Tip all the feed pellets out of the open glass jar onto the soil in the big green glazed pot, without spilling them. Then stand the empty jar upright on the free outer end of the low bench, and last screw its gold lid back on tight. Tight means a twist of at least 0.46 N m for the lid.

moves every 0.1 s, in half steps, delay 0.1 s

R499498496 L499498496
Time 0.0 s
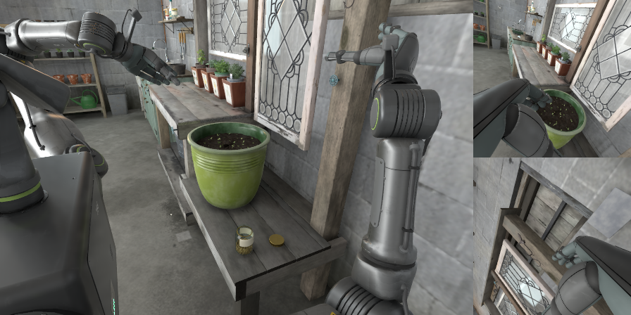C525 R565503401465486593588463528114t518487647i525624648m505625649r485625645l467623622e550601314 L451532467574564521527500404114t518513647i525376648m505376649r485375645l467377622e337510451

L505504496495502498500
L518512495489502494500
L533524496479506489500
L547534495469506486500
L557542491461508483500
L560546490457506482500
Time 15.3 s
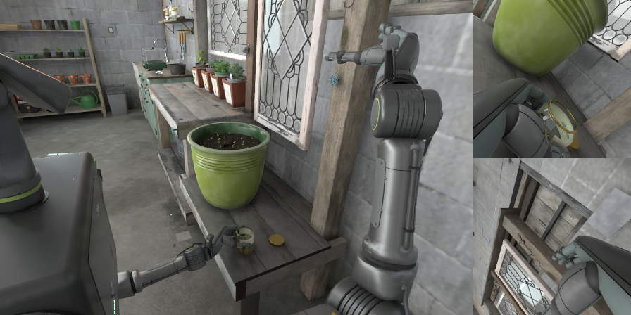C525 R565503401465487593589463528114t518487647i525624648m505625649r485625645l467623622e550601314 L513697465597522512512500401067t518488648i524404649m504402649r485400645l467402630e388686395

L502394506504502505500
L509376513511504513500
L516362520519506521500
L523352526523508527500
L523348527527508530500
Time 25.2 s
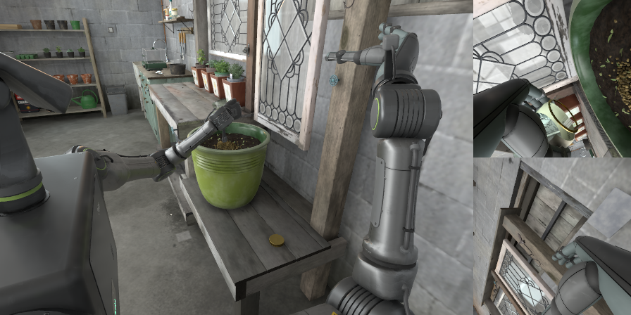C525 R565503401465487593588463528114t518487647i525624648m505625649r485625645l467623622e550601314 L489588555456525587413512453067t521488648i525404649m504403649r485401645l467405630e422624491

L528508412467520465500
L528510412467520464500
L526510413465520464500
L526512413465520464500
L524512413465520466500
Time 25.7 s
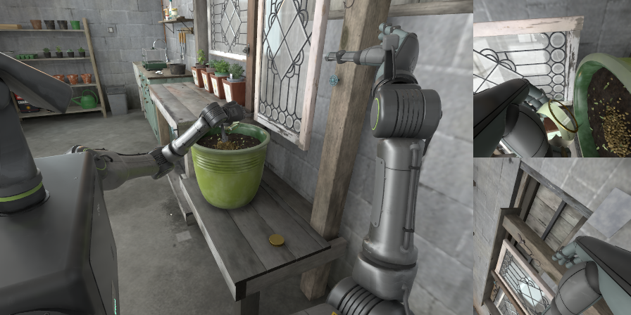C525 R565503401465487593588463528114t518487647i525624648m505625649r485625645l467623622e550601314 L496592538478551583411524461067t521488648i525404649m504403649r485401645l467405630e420621492

L526512413467522465500
L527512415467522465500
L525512415467522464500
L525514415465520464500
L526516417465520464500
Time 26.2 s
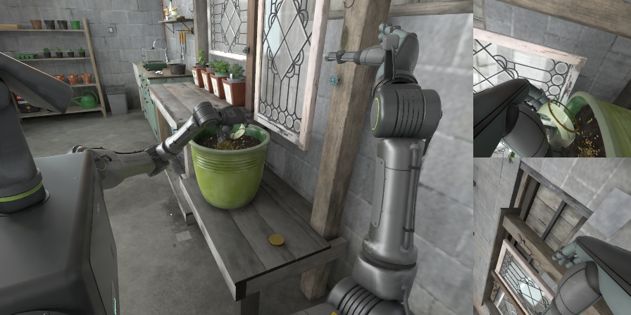C525 R565503401465487593588463528114t518487647i525624648m505625649r485625645l467623622e550601314 L502596521504571571413537468067t521488648i525404649m504403649r485401645l467405630e415620494

L526516417465522466500
L527520419465522466500
L527524421464524469500
L528528423462524469500
L527530425463524471500
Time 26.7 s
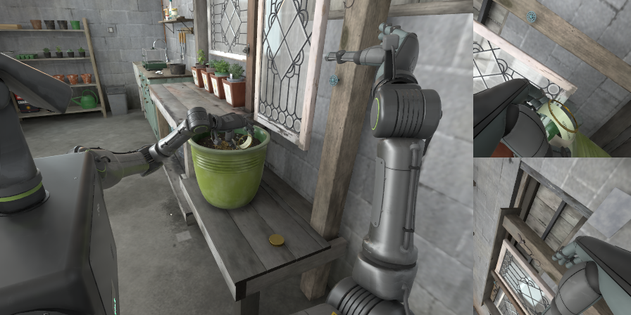C525 R565503401465487593588463528114t518487647i525624648m505625649r485625645l467623622e550601314 L509601504530581550419550470067t521488648i525404649m504403649r485401645l467405630e407621494

L528534427461524472500
L528538429461524472500
L527542432460526475500
L528546433461526477500
L529550435462528478500
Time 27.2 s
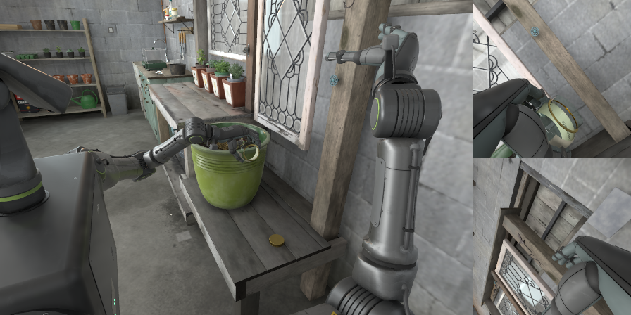C525 R565503401465487593588463528114t518487647i525624648m505625649r485625645l467623622e550601314 L516609489552582522424557469067t521489648i525404649m504403649r485401645l467405630e400627492

L530554439460528479500
L528558440460526479500
L527564442458524480500
L525572443456522481500
L522582446455518483500
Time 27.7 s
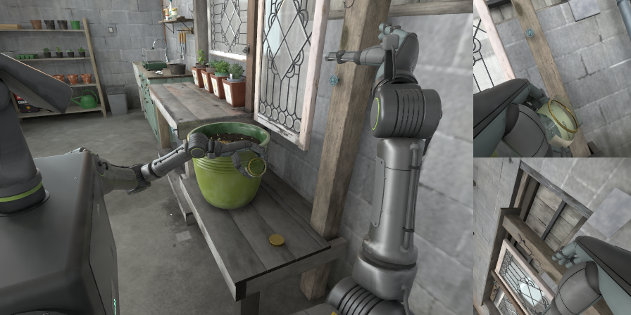C525 R565503401465487593589463528114t518487647i525624648m505625649r485625645l467623622e550600314 L523620475565576490426559467067t521489648i525404649m504403649r485401645l467405630e396639485

L518590448452514486500
L515596449450508487500
L510604453450504492500
L506610455450498493500
L501614459449494496500
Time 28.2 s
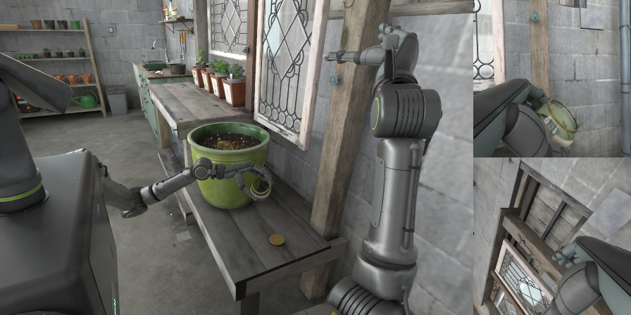C525 R565503401465487593589463528114t518487647i525624648m505625649r485625645l467623622e550600314 L527637464569560461428554456067t520489648i525404649m504403649r485401645l467405630e395658469

L498618462450490498500
L493620466451488500500
L490622469452486504500
L490620469452484504500
L489620472453484505500
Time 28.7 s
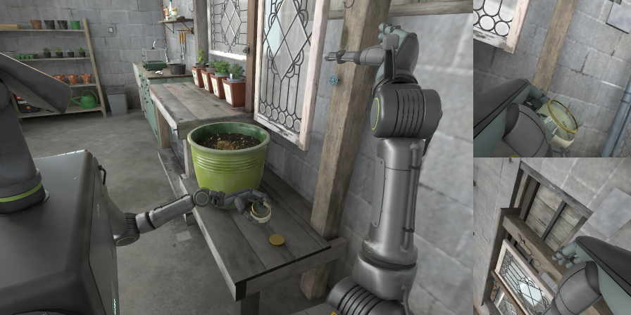C525 R565503401465487593588463528114t518487647i525624648m505625649r485625645l467623622e550600314 L527661456573543447432536436067t520488648i525404649m504403649r485401645l467405630e391673447

L489618472453484505500
L490612474457484506500
L493602477465488505500
L494590485477492502500
L496576491488496502500
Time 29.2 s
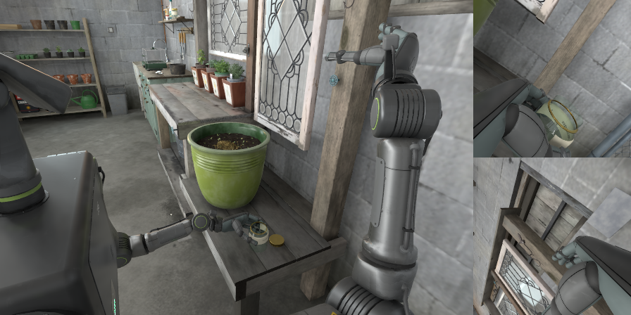C525 R565503401465487593588463528114t518487647i525624648m505625649r485625645l467623622e550601314 L526683451578527444439511421067t520488648i525404649m504403649r485401645l467405630e389681429

L499564496
L499550498
L499538498t501465494r500504500l500502500
L499522498
hold
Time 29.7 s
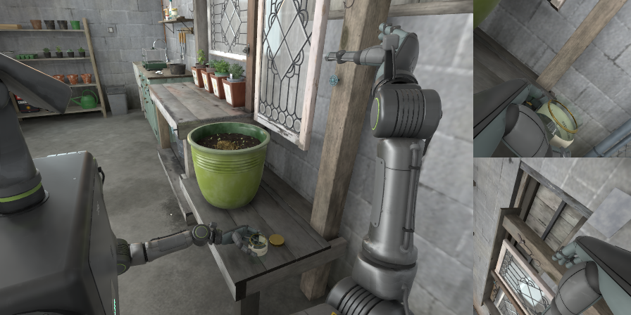C525 R565503401465487593589463528114t518487647i525624648m505625649r485625645l467623622e550601314 L526697450579525444441506420067t520488648i525404649m504403649r485401645l467405630e390683424

hold
hold
L498498501
hold
hold
L499498498t500482498i500510499m500506499r500502500l500501500
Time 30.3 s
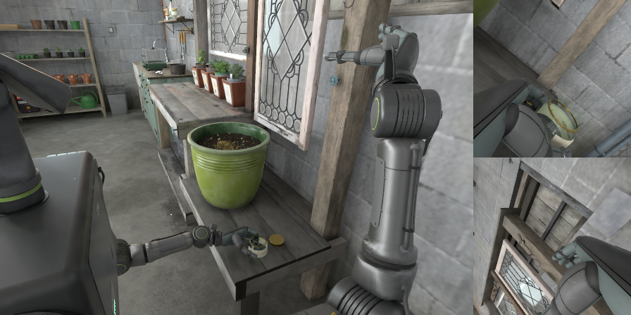C525 R565503401465487593589463528114t518487647i525624648m505625649r485625645l467623622e550601314 L526698450579525444441506420067t521488648i525404649m504403649r485402645l467406630e391683424

Lt499500500i500501500m500501500r500499500l500499500
Lt500501500i500499500m500499500
Lr500499500
Lt500499500i500499500m500499500r500499500l500498500
Lt499500500i500499500m500499500r500498500
Lt499504500i500495500m500495500r500495500l500495500
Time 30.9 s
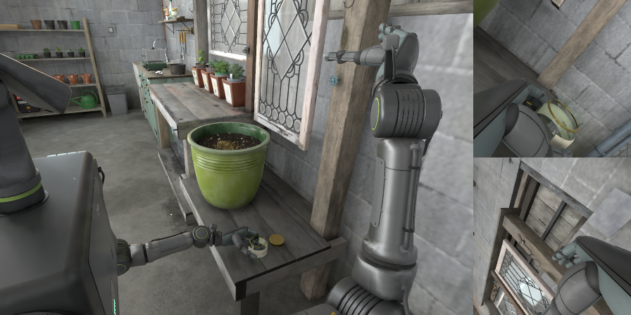C525 R565503401465487593589463528114t518487647i525624648m505625649r485625645l467623622e550601314 L526698450579525444441506420072t521491648i525402649m504401650r485400645l467404630e391683424

Lt498507500i500491500m501492500r500492500l500489499
Lt498508500i500489500m501490500r500490500l500486498
Lt498508500i500490500m501490500r500489500l500488497
Lt498508500i500491500m500490500r501489500l500491497
Li500494500r501494500
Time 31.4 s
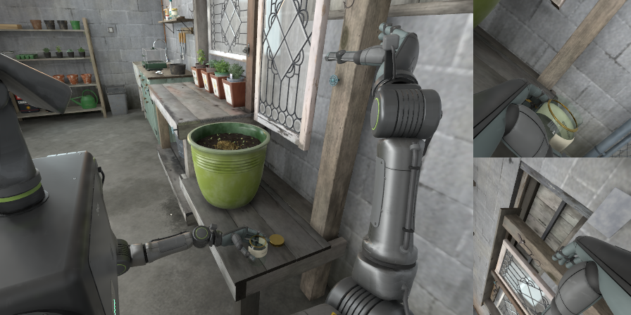C525 R565503401465487593589463528114t518487647i525624648m505625649r485625645l467623622e550601314 L526698450579525444441506420095t519501648i525388649m505388650r485386645l467387627e391683424

hold
hold
L496486501
L493464503
L490434506
L485406510
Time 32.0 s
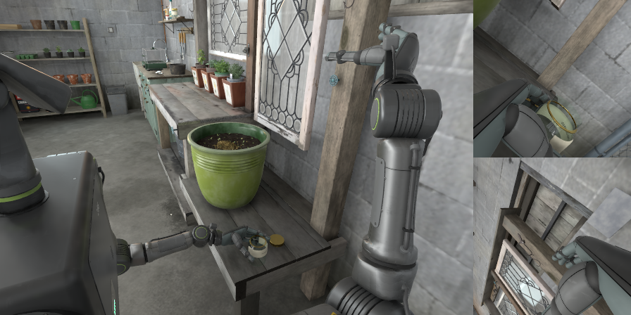C525 R565503401465487593589463528114t518487647i525624648m505625649r485625645l467623622e550601314 L525697450579525444441506420104t518506648i525384649m505384650r485382645l466383626e390682424

L484388513
L482378514501498502500
L489388515504496509500
L498410518506492521500
L509438522508488531500
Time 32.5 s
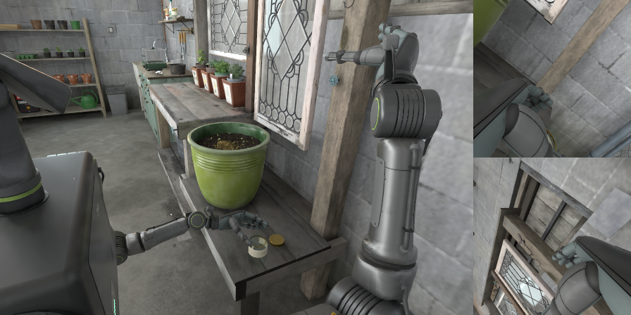C525 R565503401465487593588463528114t518487647i525624648m505625649r485625645l467623622e550601314 L522677453579527445441506419104t518506648i525384649m505384650r485382645l466383626e385679433

L516460526511484539500
L521472526512480542500
L523480526515480544500
L525482525515480545500
L525482525515482545500
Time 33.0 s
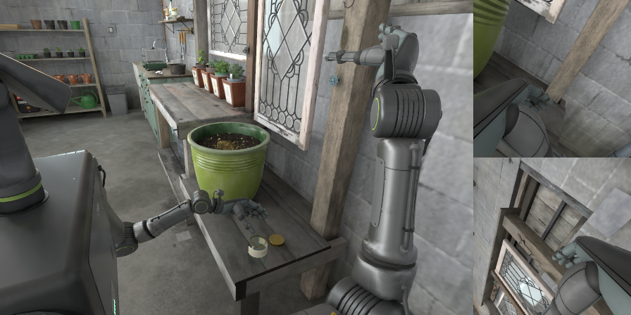C525 R565503401465487593589463528114t518487647i525624648m505625649r485625645l467623622e550601314 L525669458574550455449497414104t518506648i525384649m505383650r485382645l466383626e394676441

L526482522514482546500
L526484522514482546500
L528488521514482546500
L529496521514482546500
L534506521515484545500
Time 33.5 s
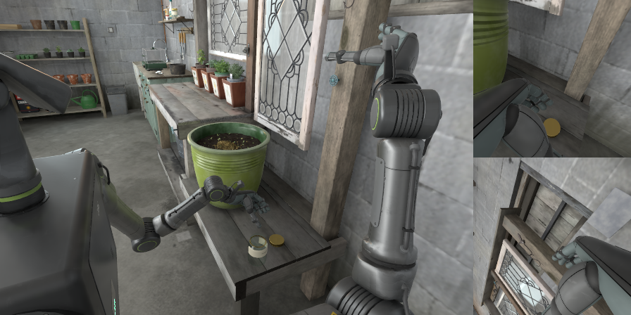C525 R565503401465487593589463528114t518487647i525624648m505625649r485625645l467623622e550601314 L529667464560574470463492407104t518506648i525384649m505383650r485382645l466383626e416673444

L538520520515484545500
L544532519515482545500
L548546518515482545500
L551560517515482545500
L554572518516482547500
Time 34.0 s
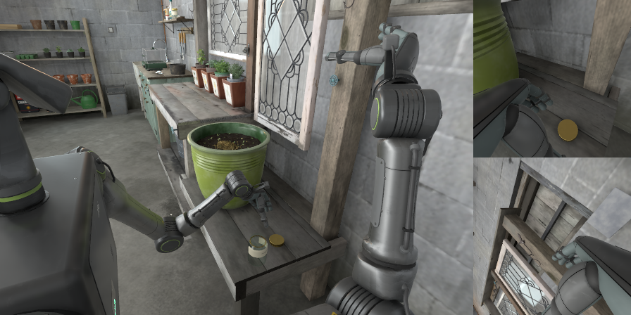C525 R565503401465487593589463528114t518487647i525624648m505625649r485625645l467623622e550600314 L536672470537591484478491403104t518506648i525384649m505383650r485382645l466383626e439669438

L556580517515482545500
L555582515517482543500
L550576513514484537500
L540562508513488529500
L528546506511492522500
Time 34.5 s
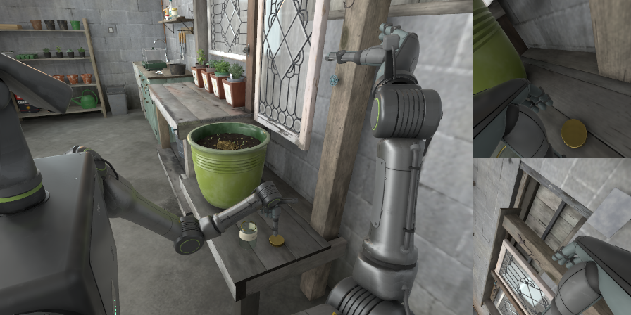C525 R565503401465487593589463528114t518487647i525624648m505625649r485625645l467623622e550600314 L545688475510599496493496400104t518506648i525384649m505383650r485382645l466383626e458661430

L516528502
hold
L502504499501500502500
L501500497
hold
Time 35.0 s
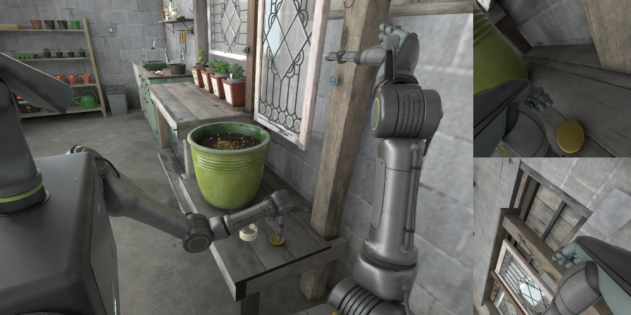C525 R565503401465487593589463528114t518487647i525624648m505625649r485625645l467623622e550600314 L548694476500600500497500400104t518506648i525384649m505383650r485382645l466383626e465657428

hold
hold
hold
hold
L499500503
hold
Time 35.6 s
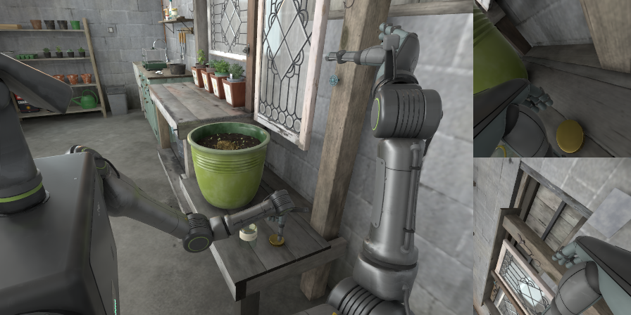C525 R565503401465487593589463528114t518487647i525624648m505625649r485625645l467623622e550600314 L549694476500600500497500400104t518506648i525384649m505383650r485382645l466383626e465657427

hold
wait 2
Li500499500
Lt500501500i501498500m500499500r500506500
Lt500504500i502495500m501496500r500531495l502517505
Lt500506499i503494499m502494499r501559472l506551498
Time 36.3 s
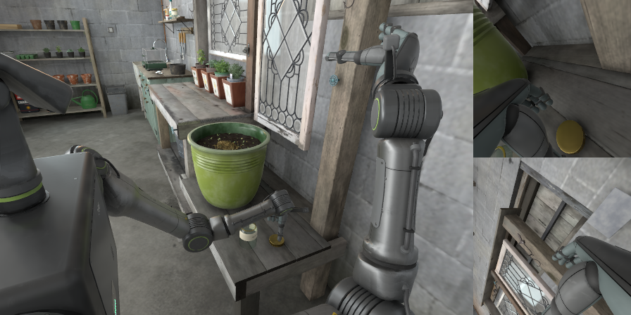C525 R565503401465487593589463528114t518487647i525624648m505625649r485625645l467623622e550600314 L549694477500600500497500400106t518506648i525382649m505383650r486387645l467384626e465657428

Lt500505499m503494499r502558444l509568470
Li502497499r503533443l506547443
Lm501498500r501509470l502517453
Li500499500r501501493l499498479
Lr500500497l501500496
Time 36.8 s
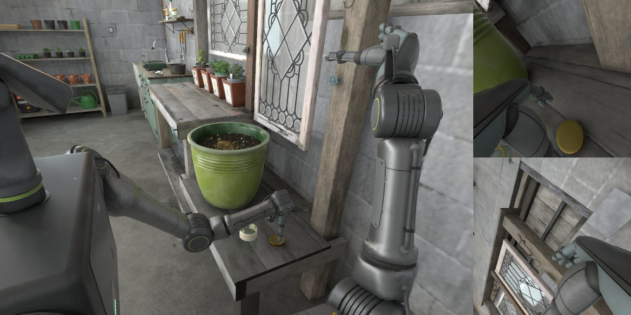C525 R565503401465487593589463528114t518487647i525624648m505625649r485625645l467623622e550600314 L549694477500600500497500400114t517513647i529375648m508376649r488453583l475455576e465657428

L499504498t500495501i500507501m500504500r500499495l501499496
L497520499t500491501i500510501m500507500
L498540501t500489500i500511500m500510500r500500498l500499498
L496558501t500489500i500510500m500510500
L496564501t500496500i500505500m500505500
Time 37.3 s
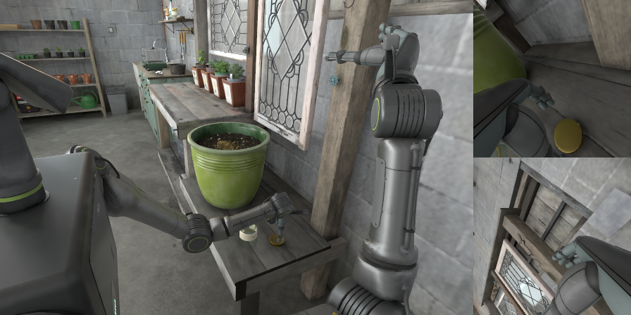C525 R565503401465487593589463528114t518487647i525624648m505625649r485625645l467623622e550600314 L549698477499600500497500400097t518502648i528388649m508385649r488452579l475453571e465657427

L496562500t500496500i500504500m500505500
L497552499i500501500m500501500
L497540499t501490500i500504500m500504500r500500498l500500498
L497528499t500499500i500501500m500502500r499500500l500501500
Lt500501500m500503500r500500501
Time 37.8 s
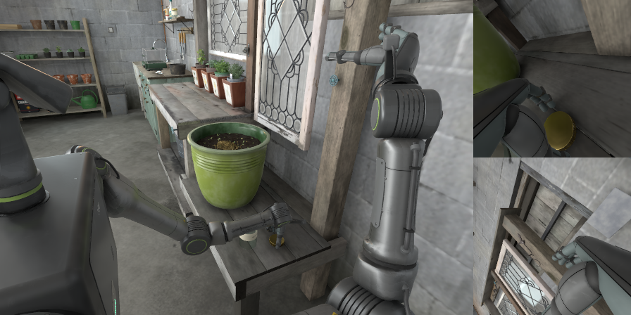C525 R565503401465487593589463528114t518487647i525624648m505625649r485625645l467623622e550600314 L548709477500600500497500400082t518492648i528394649m508391649r488452578l475453570e464658426

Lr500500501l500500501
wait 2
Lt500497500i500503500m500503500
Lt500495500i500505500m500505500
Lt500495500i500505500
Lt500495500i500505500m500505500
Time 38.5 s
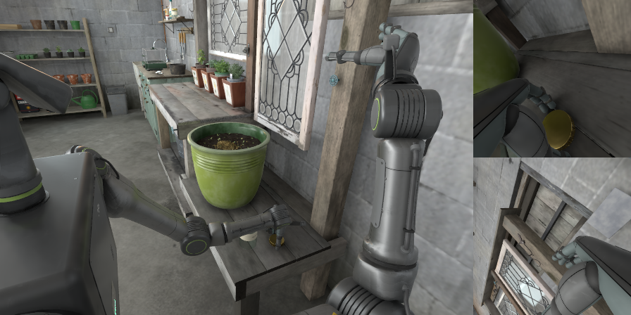C525 R565503401465487593589463528114t518487647i525624648m505625649r485625645l467623622e550600314 L548711477500600500497500400080t518494648i528396649m507394649r488452579l474454571e464659426

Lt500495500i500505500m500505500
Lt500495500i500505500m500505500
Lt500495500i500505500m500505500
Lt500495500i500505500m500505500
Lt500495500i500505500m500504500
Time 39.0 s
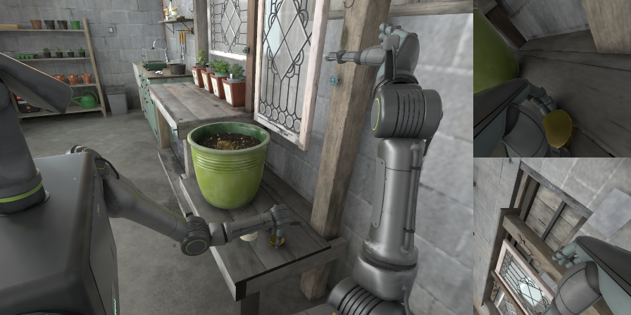C525 R565503401465487593589463528114t518487647i525624648m505625649r485625645l467623622e550600314 L548711477500600500497500400068t518488648i528402649m507402649r488452579l474454571e463659426

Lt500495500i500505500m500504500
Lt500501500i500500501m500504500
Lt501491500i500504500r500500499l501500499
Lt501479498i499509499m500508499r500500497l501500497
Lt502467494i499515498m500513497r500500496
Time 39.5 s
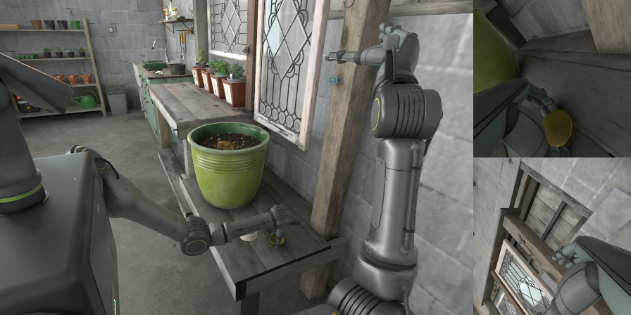C525 R565503401465486593589463528114t518487647i525624648m505625649r485625645l467623622e550600314 L548711477500600501497501400062t518486648i528405650m507406649r488452578l475454571e463659426

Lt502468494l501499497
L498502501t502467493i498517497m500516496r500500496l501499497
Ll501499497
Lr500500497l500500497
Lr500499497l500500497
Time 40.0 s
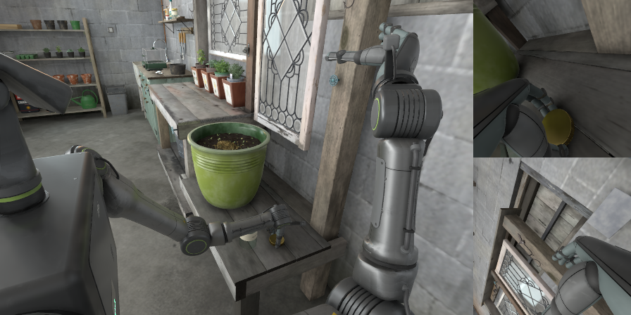C525 R565503401465486593589463528114t518487647i525624648m505625649r485625645l467623622e550600314 L548711477500600500497500400059t518484648i528406649m507407649r488452572l475452565e464659426

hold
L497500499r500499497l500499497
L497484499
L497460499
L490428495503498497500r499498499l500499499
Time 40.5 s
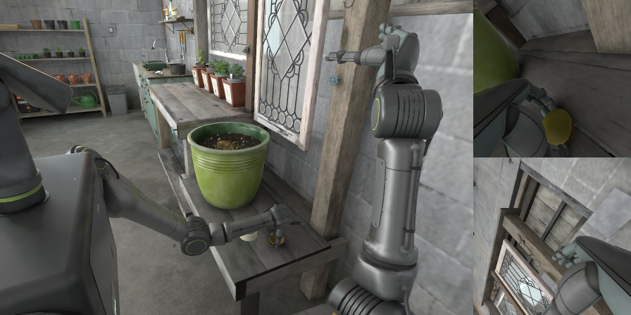C525 R565503401465487593589463528114t518487647i525624648m505625649r485625645l467623622e550600314 L548710477500600500497500400059t518484648i528406649m507407649r489451568l474452561e463659426

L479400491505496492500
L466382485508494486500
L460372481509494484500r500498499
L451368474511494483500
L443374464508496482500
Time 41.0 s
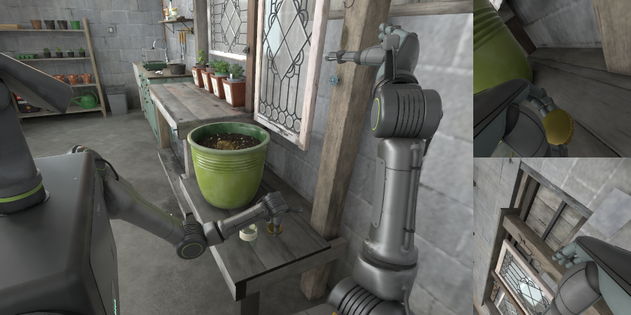C525 R565503401465486593588463528114t518487647i525624648m505625649r485625645l467623622e550600314 L544690475507600505500505400059t518484648i528406649m507407649r488449567l474451561e460662425

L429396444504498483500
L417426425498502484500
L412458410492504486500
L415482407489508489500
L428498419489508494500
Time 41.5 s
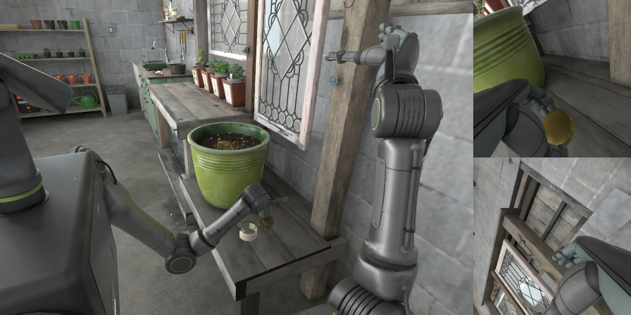C525 R565503401465486593588463528114t518487647i525624648m505625649r485625645l467623622e550600314 L530673462519598506501506400059t518484648i528406649m507407649r488448567l474451560e452669416

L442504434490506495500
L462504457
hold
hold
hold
